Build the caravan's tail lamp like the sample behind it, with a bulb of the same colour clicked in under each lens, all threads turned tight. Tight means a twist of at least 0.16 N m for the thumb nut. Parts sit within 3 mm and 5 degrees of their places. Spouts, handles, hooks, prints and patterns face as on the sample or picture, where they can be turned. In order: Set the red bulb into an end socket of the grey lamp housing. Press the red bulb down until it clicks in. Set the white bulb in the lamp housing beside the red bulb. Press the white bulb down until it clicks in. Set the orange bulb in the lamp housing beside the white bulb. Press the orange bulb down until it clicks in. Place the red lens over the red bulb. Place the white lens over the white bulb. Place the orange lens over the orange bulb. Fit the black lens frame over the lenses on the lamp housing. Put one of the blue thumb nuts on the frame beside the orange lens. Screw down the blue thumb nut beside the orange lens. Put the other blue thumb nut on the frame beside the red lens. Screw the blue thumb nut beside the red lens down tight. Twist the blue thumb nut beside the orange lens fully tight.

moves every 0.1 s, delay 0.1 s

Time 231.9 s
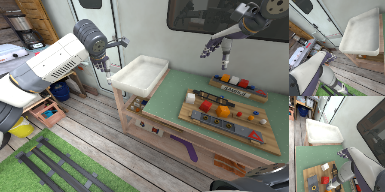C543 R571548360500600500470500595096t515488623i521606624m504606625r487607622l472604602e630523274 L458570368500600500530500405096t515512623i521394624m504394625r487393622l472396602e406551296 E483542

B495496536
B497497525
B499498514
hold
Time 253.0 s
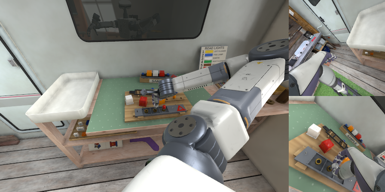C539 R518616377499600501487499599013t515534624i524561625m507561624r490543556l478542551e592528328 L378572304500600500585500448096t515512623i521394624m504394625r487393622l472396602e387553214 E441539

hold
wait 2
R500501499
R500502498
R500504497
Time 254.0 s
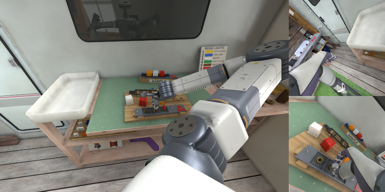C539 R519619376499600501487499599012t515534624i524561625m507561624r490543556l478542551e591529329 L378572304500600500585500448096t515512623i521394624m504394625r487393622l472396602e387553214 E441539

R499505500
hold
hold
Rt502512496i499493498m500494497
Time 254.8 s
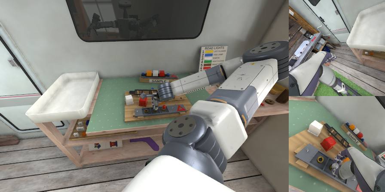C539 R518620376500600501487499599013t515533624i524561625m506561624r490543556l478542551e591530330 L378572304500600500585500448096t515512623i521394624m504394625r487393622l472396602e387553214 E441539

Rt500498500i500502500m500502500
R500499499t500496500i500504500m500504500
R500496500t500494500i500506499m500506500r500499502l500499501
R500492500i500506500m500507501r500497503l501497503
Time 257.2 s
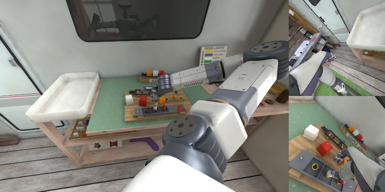C539 R518616383500600498487502599029t515525625i524569625m506569625r490540566l478539559e590530331 L378571304500600500585500448096t515512623i521394624m504394625r487393622l472396602e387553214 E441539

R500500499502500500500t500499501
hold
hold
R500499501t500496499i500503500m500503500
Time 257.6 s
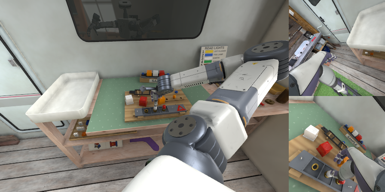C539 R518615383500600500487500599029t515524626i524569625m506569625r490540566l478539559e590530331 L378571304500600500585500448096t515512623i521394624m504394625r487393622l472396602e387553214 E441539

R501496501
R505492503
R510490506t500500499
R516491510
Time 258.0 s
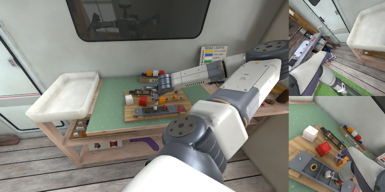C539 R518614383500600500487500599035t515521625i524571625m506571625r490540566l478539559e591529329 L378571304500600500585500448096t515512623i521394624m504394625r487393622l472396602e388553214 E441539

R521494514
R528498518
R533500522
R538503525
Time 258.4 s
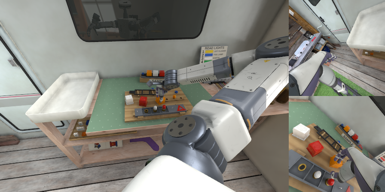C539 R527611389500600500487500599035t515522624i524572625m506572625r490540566l478539559e593525325 L378571304500600500585500448096t515512623i521394624m504394625r487393622l472396602e387553214 E441539

R543505527
R545506529
R544506528
R537506524
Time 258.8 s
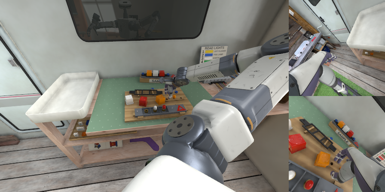C539 R544613400500600500487500599035t515522624i524572625m506572625r490540566l478539559e593521322 L378571304500600500585500448096t515512623i521394624m504394625r487393622l472396602e387553214 E441539

R529505518e498499503
R519503512
R512501508
R506501505
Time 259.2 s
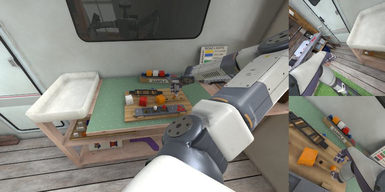C539 R554615406500600500487500599035t515522624i524572625m506572625r490540566l478539559e592520323 L378571304500600500585500448096t515512623i521394624m504394625r487393622l472396602e387553214 E441539

hold
hold
R501500500
hold
hold
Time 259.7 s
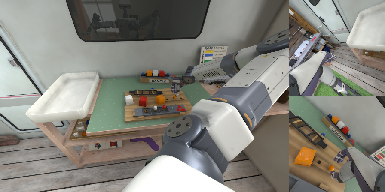C539 R555615407500600500487500599035t515522624i524572625m506572625r490540566l478539559e591520323 L378572304500600500585500448096t515512623i521394624m504394625r487393622l472396602e387553214 E441539

hold
R500503500
R500506499
R500511499
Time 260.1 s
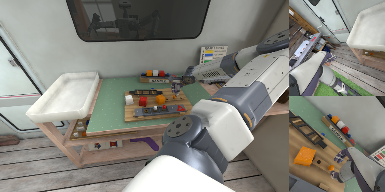C539 R555616407500600500487500599035t515522624i524572625m506572625r490540566l478539559e592520323 L378572304500600500585500448096t515512623i521394624m504394625r487393622l472396602e387553214 E441539

R500515500
R500515500
R500513500
R500507500
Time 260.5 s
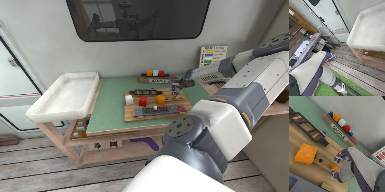C539 R555621407500600500487500599035t515522624i524572625m506572625r490540566l478539559e592523325 L378572304500600500585500448096t515512623i521394624m504394625r487393622l472396602e387553214 E441539

R500503500
R500501500
hold
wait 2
Rt500511500i500488500m500489500
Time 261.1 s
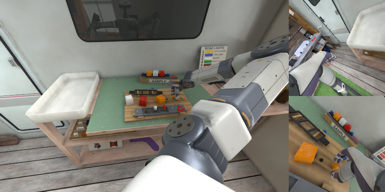C539 R555623407500600500487500599035t515522624i524572625m506572625r490540566l478539559e592525325 L378572304500600500585500448096t515512623i521394624m504394625r487393622l472396602e387553214 E441539

hold
Rt500511500i500492500m500490500
Rt500504499i499498499m500499499r500500499
Rt500509497i499496498m500498498r500500497l500501498
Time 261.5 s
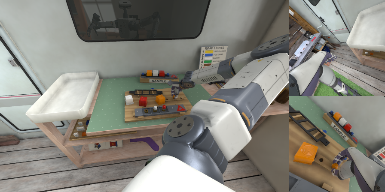C539 R555622407500600500487500599015t515531625i524561626m506562625r490540566l478539559e592525325 L378572304500600500585500448096t515512623i521394624m504394625r487393622l472396602e387553214 E441539

Rt501514495i498493497m500494497l501500497
R500499500i499492498r500500497l501501497
R500497500t502513496i499492498m500493498r500500497l501501498
R500492500r500500497l501500498
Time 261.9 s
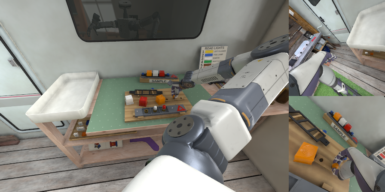C539 R555622407500600500487500599013t515533623i524561625m506562624r490540563l479540556e592525325 L378572304500600500585500448096t515512623i521394624m504394625r487393622l472396602e387553214 E441539

R500487500r500500497l500500498
R497483498r500500497l500500498
R491481494
R483482489r500501498l500501498
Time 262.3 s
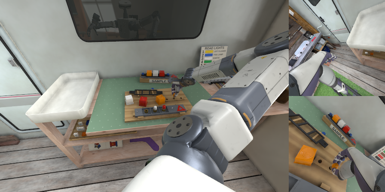C539 R555617406500600500487500599013t515533624i524561625m506561625r490540559l479540554e592522324 L378572304500600500585500448096t515512623i521394624m504394625r487393622l472396602e387553214 E441539

R475483484
R467486480
R461488476r499501499l500501498
R457490473
